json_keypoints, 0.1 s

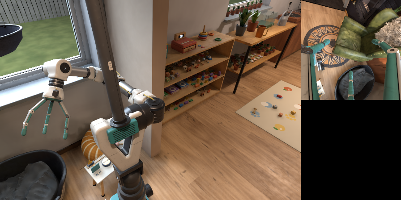R 196 272 1106, -53 52 -67, 62 77 11, 156, tips 0 -84 200, 73 42 200, -73 42 200. Base. Camera -498 201 1726, 65 -43 -63, -55 -84 0
{"arm": {"points": [258.9, 209.8, 1187.3, 140.9, 203.8, 1096.8, 250.5, 340.2, 1116.1], "thumb": [0.0, -84.3, 199.7], "index": [73.3, 42.1, 199.9], "middle": [-73.2, 42.1, 199.9]}, "base": [0.0, 0.0, 0.000]}

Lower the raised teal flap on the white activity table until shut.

{"arm": {"points": [286.0, 185.8, 1119.2, 161.5, 198.3, 1049.0, 271.2, 311.1, 1050.8], "thumb": [0.0, -73.3, 199.7], "index": [63.3, 37.1, 199.9], "middle": [-63.2, 37.1, 199.9]}}
